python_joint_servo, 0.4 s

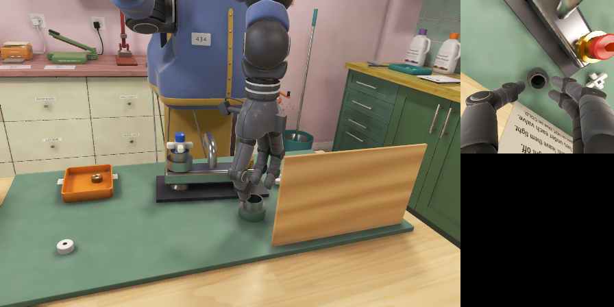R joints 119 18 -127 94 -60 27 33, 822 -60 86, -2 3 -100, -66 75 3, 46, tips 0 -35 176, 15 34 178, -15 34 179. Torso joints 620. Base. Camera 1365 -271 410, -88 26 -41, 25 97 6
arm.servo_j([2.073, 0.309, -2.211, 1.633, -1.047, 0.465, 0.572])
arm.gripper.move(0.046)
arm.move_thumb(0.000, -0.035, 0.176)
arm.move_index(0.015, 0.034, 0.178)
arm.move_middle(-0.015, 0.034, 0.179)
torso.move(0.620)
base.move(0.000, 0.000, 0.000)

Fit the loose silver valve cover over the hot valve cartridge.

arm.servo_j([2.040, 0.305, -2.216, 1.628, -1.037, 0.442, 0.567])
arm.move_index(0.015, 0.033, 0.178)
